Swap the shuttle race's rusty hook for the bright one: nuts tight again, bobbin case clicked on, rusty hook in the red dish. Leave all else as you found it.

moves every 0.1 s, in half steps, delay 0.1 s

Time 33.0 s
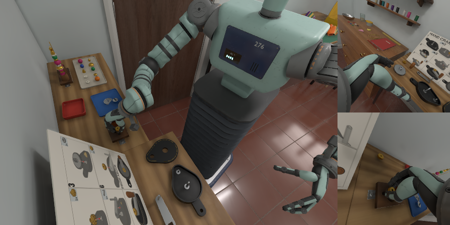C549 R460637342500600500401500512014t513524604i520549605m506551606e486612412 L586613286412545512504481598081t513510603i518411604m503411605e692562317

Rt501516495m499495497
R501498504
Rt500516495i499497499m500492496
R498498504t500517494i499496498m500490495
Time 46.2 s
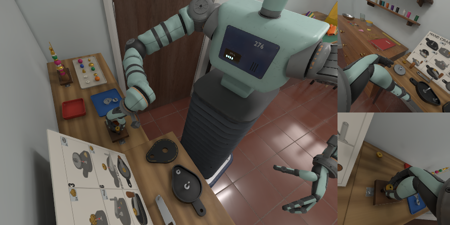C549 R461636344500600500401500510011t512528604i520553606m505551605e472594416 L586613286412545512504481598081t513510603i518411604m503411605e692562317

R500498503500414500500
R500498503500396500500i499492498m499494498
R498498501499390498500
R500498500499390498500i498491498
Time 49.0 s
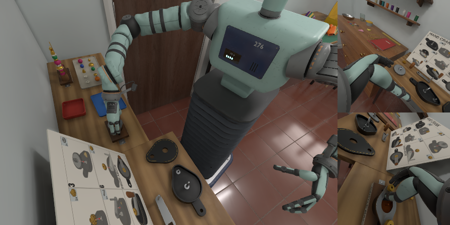C549 R461636344500600501495501400025t512520605i520558606m505558605e464581439 L586613286412545512504481598081t513510603i518411604m503411605e692562317

R502496499498596501500
R500496500498598501500
R498498501500598500500t501505500i500496500m500498500
R498498501501598502500t501507500i500494500m500495500
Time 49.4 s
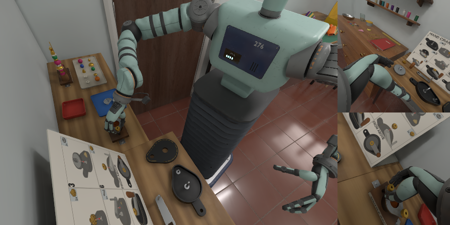C549 R461636344502600500423501436024t512521605i520558606m505558605e466587433 L586613286412545512504481598081t513510603i518411604m503411605e692562317

R501496502501592502500i500494500
R501496502502556503500t500506500i500494500m500495500
Rt500505500i500499499m500495500
Rt500500499m500495500
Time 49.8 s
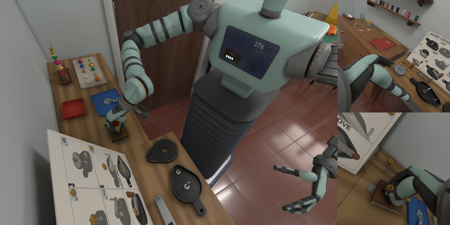C549 R461636344500600500403500474013t513527605i520553606m505553605e468591424 L586613285412545512504481598081t513510603i518411604m503411605e692562317

R501498504500500500500t500503499i500495499m500499500
R500498503500494500500t500508497i499492498m500498498
R500498503500454500500t501511497i499491498m500497498
R500498503500412500500t501511497
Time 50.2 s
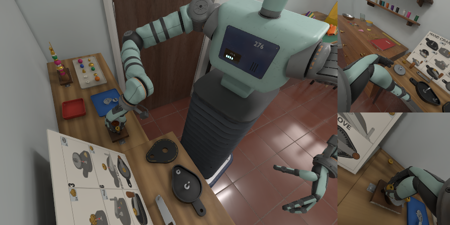C549 R461636344500600500408500461011t513528604i520552606m505551605e468590427 L586613286412545512504481598081t513510603i518411604m503411605e692562317

R500496503500394500500t501512496m500496498
R501496504499390498500t502513496i498491498m500495498
R502498503500388497500t502514496
R501498502499388498500t502512496i498490497
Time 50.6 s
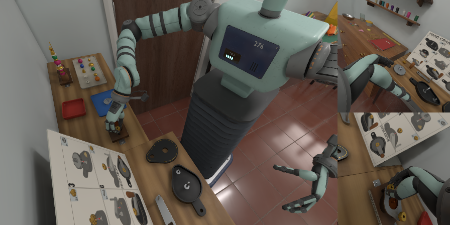C549 R461637344500600502466502406010t512529604i521552606m505552605e465583439 L586613286412545512504481598081t513510603i518411604m503411605e692562317

R501498502499390498500
R501496502499392498500
R501496502497392500500
R503496500497390500500
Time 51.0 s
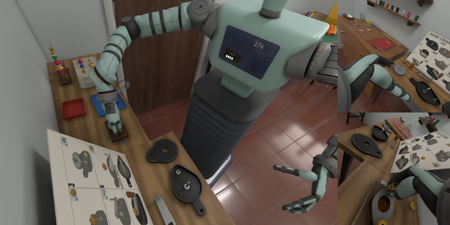C549 R461636344500600501547501412010t512529604i521551606m505552605e465583433 L586613286412545512504481598081t513510603i518411604m503411605e692562317

R504496502499390498500
R504496502500390500500
R505496503500390500500t504514495i498492497
R505496503500396500500t503511497i499494498m500496498
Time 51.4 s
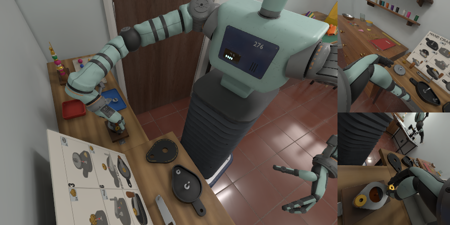C549 R461636344501600500597499476010t511528604i520550605m505551605e469583411 L585613286412545512504481598081t513510603i518411604m503411605e692562318

R505496503501432502500t501504499i500499500m500499500
R504496505502480503500t499501500i500501500m500501500
R502498506501534502500t499500499i500503500m500503500
R501498504501576502500t499500499i500503500m500503500
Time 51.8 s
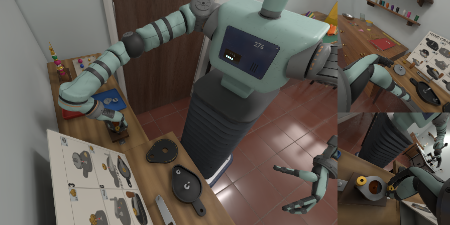C549 R461636344500600500600500501013t512525605i520550605m505551605e472582402 L586613286412545512504481598081t513510603i518411604m503411605e692562318

R500498503501594502500t500500499i500504500m500504500e471510595
R500498503500598500500t501497499i500507500m500506500
R500496503500600500500t502496500m500504500
R500496503498600501500
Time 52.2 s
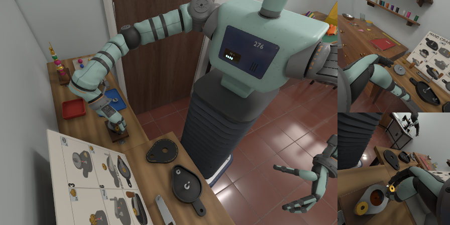C549 R461637344500600501577501437020t511523604i520556605m505557605e466584421 L586613286412545512504481598081t513510603i518411604m503411605e692562318

R500496503498598501500m500501501
R501496502497598500500
R501498502497598500500
R502496503497596500500
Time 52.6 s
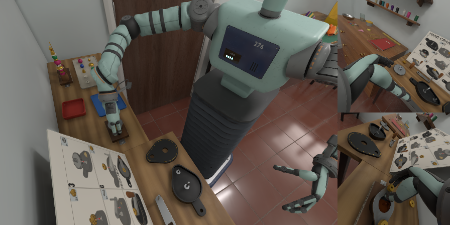C549 R461637344500600502513502401025t512520604i520559605m505559605e464581437 L586613286412545512504481598081t513510603i518411604m503411605e692562317

R503496500499596498500
R500496500500598500500
R500496500498598501500
R500496500498598501500t500503500i500497500m500497500
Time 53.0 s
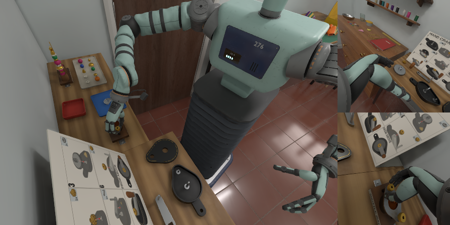C549 R461636344501600501443501418025t512520604i520559605m505559606e464581437 L586613286412545512504481598081t513510603i518411604m503411605e692562317

R500496503501598502500t500505500i500495500m500494500
R500498503501590502500i500495500
R501498502501556502500t500504500i499494500m500494500
R501496502t500504500i499494500m500494500
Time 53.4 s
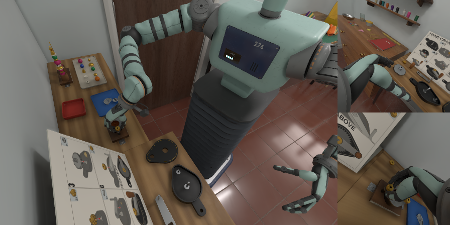C549 R461636344501600499404500473015t512525604i520553606m505553606e467587424 L586613286412545512504481598081t513510603i518411604m503411605e692562317

Ri500494500
Rt501500500i500498499m500499499
R502498503500492500500t501504498i499496498m500497498
R502498503500454500500t501510497i498494498m500495497
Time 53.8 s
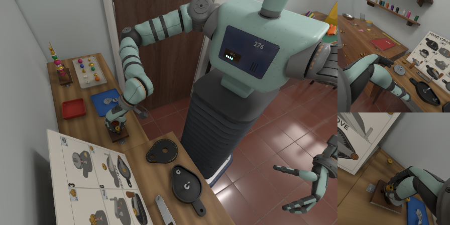C549 R461636344500600500404500472013t513526604i521552606m505551606e467587424 L586613286412545512504481598081t513510603i518411604m503411605e692562318

R502498503500414500500t501513496i498492497m500493497
R502498503500394500500
R502498503499388498500
R504498502499390498500t500510497i499491497
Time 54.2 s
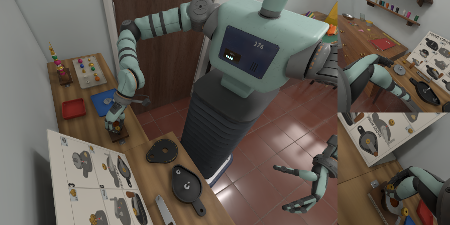C549 R461636344500600501439501421010t513528604i520552605m506550605e465584434 L586613286412545512504481598081t513510603i518411604m503411605e692562318

R504498502499394498500
R502496503499396498500
R502496503499396498500
R502496503499394498500
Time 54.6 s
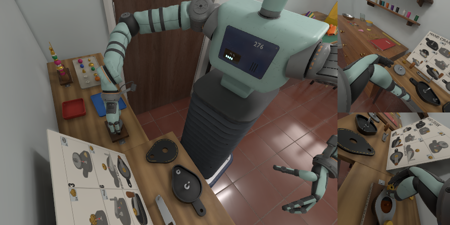C549 R461636344500600502514502401010t512528604i521551605m506551605e464578438 L586613286412545512504481598081t513510603i518411604m503411605e692562318

R505496503499392498500
R505498503499390498500
R504498505499388498500t504511497i498493498m499492497
R504496505499388498500
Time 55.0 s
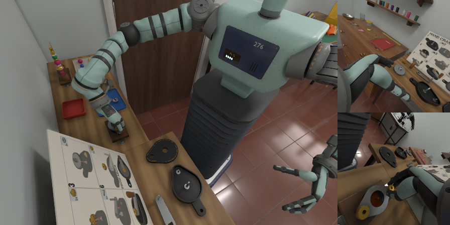C549 R461636344499600500582501443010t510527604i520550605m506551605e465583425 L586613286412545512504481598081t513510603i518411604m503411605e692562318

R504496505500392500500t504510497i499495498m500494497
R504496505500424500500t501505499i500498499m500498499
R504498505503466500500t499501500i501501500m501502501
R502498506501522502500t499500499i500502500m500503500
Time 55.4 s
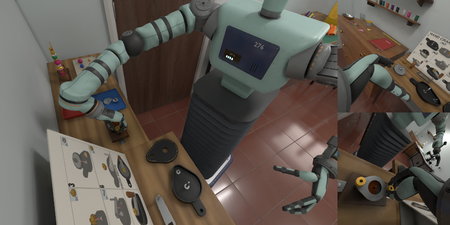C549 R461636344500600500600500504011t512525604i520550605m505549605e471581404 L586613285412545512504481598081t513510603i518411604m503411605e692562318

R502496506500570500500t499500499i500503500m500504500e472506571
R499498506500592500500t500499499i500503500m500504500
R498498504500596500500t501497500i500505500m500506500
R501496502499598498500t502496500i500505500m500505500
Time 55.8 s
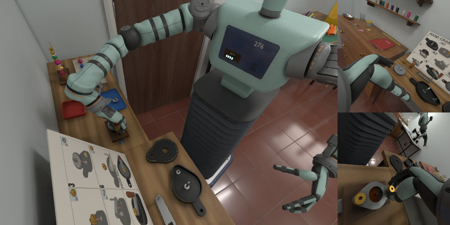C549 R461636344499600501585501447018t510523604i520554605m505555605e466582420 L586613286412545512504482598081t513510603i518411604m503411605e692562318

R501496502499598498500
R501496502497598500500
R501496502497598500500
R501496502499598498500
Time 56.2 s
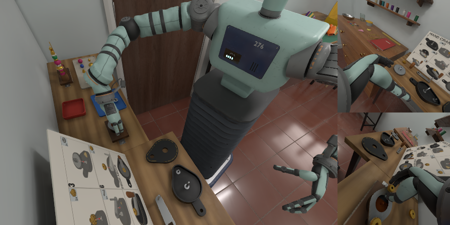C549 R461637344499600501526501403024t512520604i520557605m505558605e464579436 L586613286412545512504481598081t513510603i518411604m503411605e692562317

R502496503499596498500i500501500
R502498503499596498500t501500500
R500496500498596501500t501500501
R499496498498598501500
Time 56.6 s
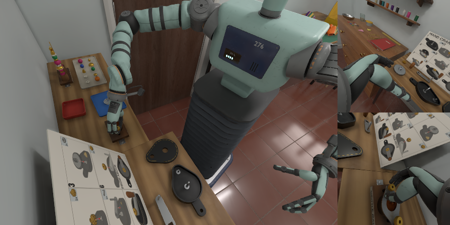C549 R461636344501600501455501411025t512520604i520558605m505558605e464578438 L586613286412545512504481598081t513510603i518411604m503411605e692562317

R498496501498598501500m500499500
R498496501501598502500t500505500i500496500m500495500
R500496500501596502500t500506500e511516427
R501496502501564502500m500495500
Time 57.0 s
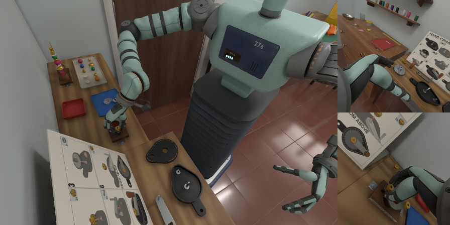C549 R461636344501600500410501456021t513522605i520557605m505556605e465583430 L586613286412545512504481598081t513510603i518411604m503411605e692562317

R501498502501524502500t500505500i500496500m500495500
R500498503501506502500t500505500i500496500m500495500
Rt500505500m500500499
Rt500502499i499500500m500498499
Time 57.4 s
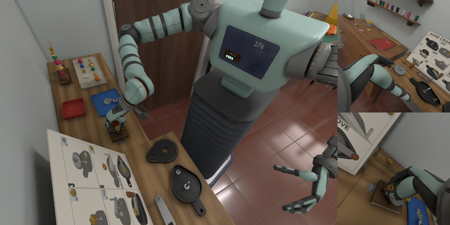C549 R461636344500600500403500475013t513527605i520553605m505552606e466584423 L586613286412545512504481598081t513510603i518411604m503411605e692562317

Rt501507497i499498499m500496498
Rt501510496i499496499m500494498
hold
R499498506
hold
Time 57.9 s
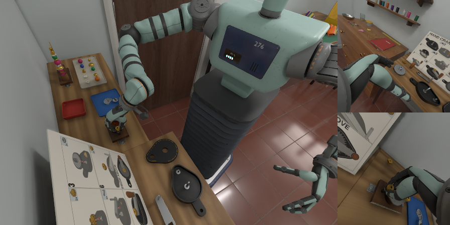C549 R461636344500600500403500475011t513528604i520553605m506551605e466584423 L586613286412545512504481598081t513510603i518411604m503411605e692562317

Rt500510497
Rt500511497i499495498
hold
R500498503500482500500t500512496i499494498m499495498
R498498501502440499500t500513496m499494498
R498496501500406497500
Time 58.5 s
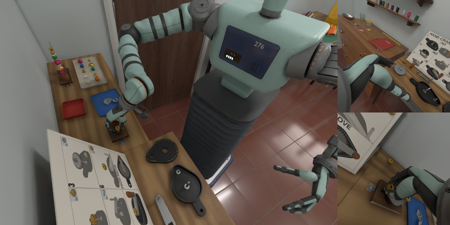C549 R461636344500600500405500469011t514528604i520553605m505551605e466584424 L586613286412545512504481598081t513510603i518411604m503411605e692562317

R500496503499392498500
R501498504497390500500
R501498502499394498500
R501498502499398498500
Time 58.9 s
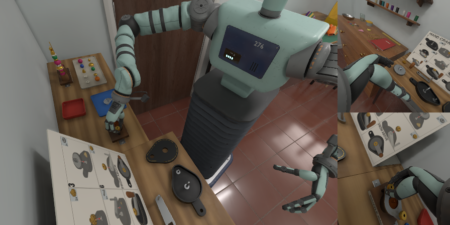C549 R461636344500600502461502408010t514529604i520553605m504551605e463577438 L586613286412545512504481598081t513510603i518411604m503411605e692562317

R501498502497400500500t499511496
R501496502498400501500
R501496502499398498500
R503498500499392498500
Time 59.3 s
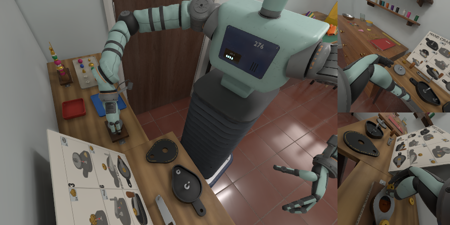C549 R460636344499600502536502407010t513529604i520553605m504551605e464579433 L586613286412545512504481598081t513510603i518411604m503411605e692562317

R504496502499390498500
R505496503499390498500
R505498503500390500500
R505496503500394503500t502510497i499496499m500495498
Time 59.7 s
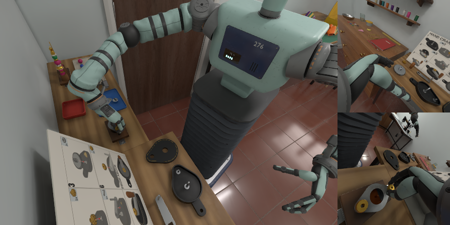C549 R461636344501600500593499464010t511528604i520551605m504551605e468581412 L585613286412545512504481598081t513510603i518411604m503411605e692562318

R505496503500428503500t501504499i500499500m500498499
R504496505501474502500t501501500i500501500m500501500
R502496506501528502500t500500499i500502500m500503500
R501498504501574502500t500500499i500503500m500503500
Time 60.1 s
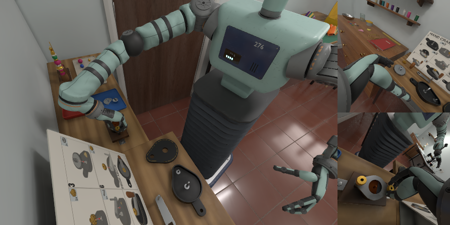C549 R461636344501600499600499505012t511526605i520551605m504551605e472580403 L586613285412545512504481598081t513510603i518411604m503411605e692562318

R500498503501594502500t501500499i500504500m500504500
R500498503500598500500t501496500i500506500m500506500
R500496503500600500500t502495500i500504500
R500496503500600500500m501503500e485484586
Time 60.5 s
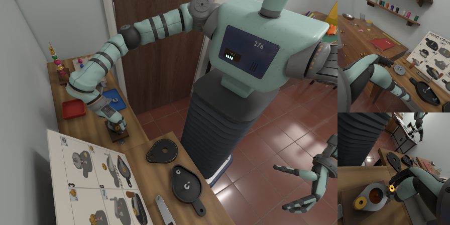C549 R461636344500600501578501438020t511523604i520556605m504556605e465583426 L586613286412545512504481598081t513510603i518411604m503411605e692562318

R501496502498598501500t501498500
R501496502497598500500
R501496502497598500500
R504496502499596498500
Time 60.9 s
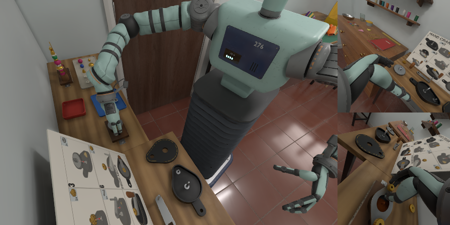C549 R460636344500600502515502401025t512520604i520558605m505558605e463576437 L586613286412545512504481598081t513510603i518411604m503411605e692562317

R504496502499596498500
R501496502498596501500
R500496500498598501500
R500496500498598501500t501501500m500498500
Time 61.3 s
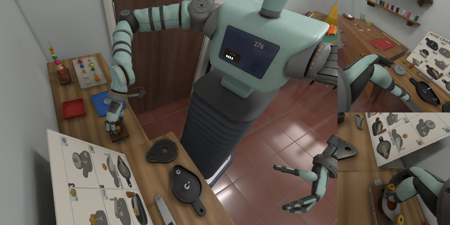C549 R461636344501600501445501416025t512520604i520558605m505558605e464578435 L586613286412545512504481598081t513510603i518411604m503411605e692562317

R500498500500598503500t501504500i500497500m500495500
R500498503501594502500
R501496502501560502500t500504500m500495500
Rt500503500i500497500m500495500
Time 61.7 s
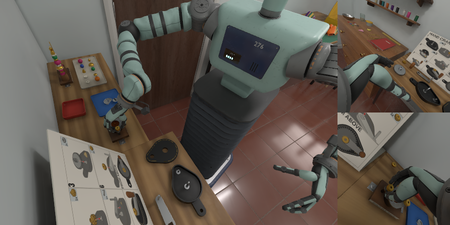C549 R461636344500600499404500470018t513523604i520555605m505554605e466583423 L586613286412545512504481598081t513510603i518411604m503411605e692562317

R501498504t500503500i500497500m500495500
Ri500497501m500496500
Rt500499501i500497501m500500499
Rt500501500i500501500m500498499
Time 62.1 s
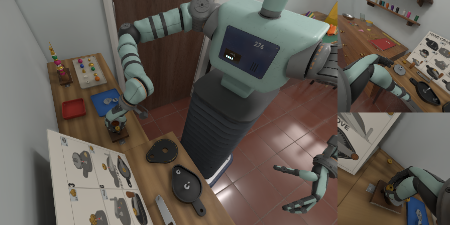C549 R461636344500600500403500474013t513525604i520553605m505550606e466583423 L586613286412545512504481598081t513510603i518411604m503411605e692562317

R501498502500480500500t500506498i499498498m500496498
R501498502499436498500t501509497i499497498m500494498
R502498503499404498500t500507498i500497499m500496498
R502496503500392500500t500507498m500495498
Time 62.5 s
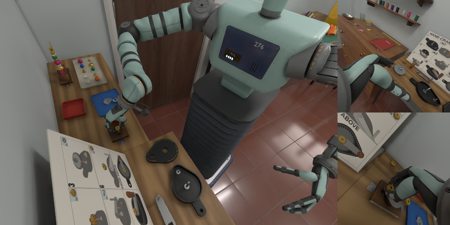C549 R461636344501600500416501445011t513527604i520552605m505550605e464581432 L586613286412545512504481598081t513510603i518411604m503411605e692562317

R504496502500392500500t500507498i500496499m500494498
R504498502499396498500t500508497i499495498m499493497
R504498502499398498500t500509497i499494498m499492496
R501496502499400498500
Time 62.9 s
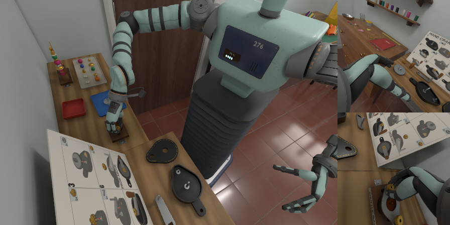C549 R461636344500600501472501404011t513528603i520553605m505550605e463576438 L585613286412545512504481598081t513510603i518411604m503411605e692562317

R501496502499402498500i499495499m500492497
R504496502499396498500
R504496502499392498500t501509497
R504498502500390500500
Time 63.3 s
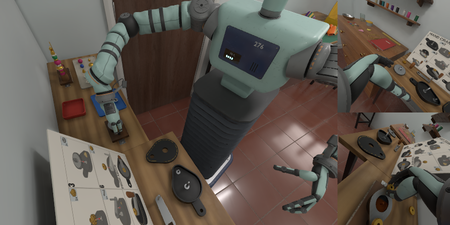C549 R461636344500600501556501417010t512528603i520552605m505550605e464580428 L586613286412545512504481598081t513510603i518411604m503411605e692562317

R505496503500388500500
R504496505500390500500
R504496505501398502500t502508498i499498499m500495498
R504496505501432502500t501503500i500499500m500498500
